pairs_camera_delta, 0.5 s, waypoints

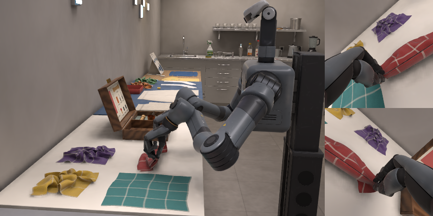R -3 137 1719, -3 98 20, -100 -4 8, 0, tips 16 35 124, 24 50 125, 6 50 125, -14 43 56. L -30 187 1488, -1 97 23, 100 2 -8, 0, tips 17 -36 124, 24 -51 125, 6 -50 123, -14 -43 56. Base. Camera 1415, 1 -98 -21

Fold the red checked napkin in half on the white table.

R: position x=+36 y=+33 z=+4 rotation rx=+0.0 ry=+0.0 rz=-0.1 thumb thumb_x=+3 thumb_y=+27 thumb_z=-12 index index_x=-1 index_y=-15 index_z=-7 middle middle_x=+0 middle_y=-12 middle_z=-7 ring ring_x=+0 ring_y=+0 ring_z=+0 | L: position x=+37 y=+33 z=+3 rotation rx=-0.1 ry=+0.0 rz=-0.1 thumb thumb_x=+4 thumb_y=-30 thumb_z=-13 index index_x=-1 index_y=+17 index_z=-7 middle middle_x=+0 middle_y=+10 middle_z=-6 ring ring_x=+0 ring_y=+0 ring_z=+0 | base forward=+0 left=+0 turn_left=+0.0
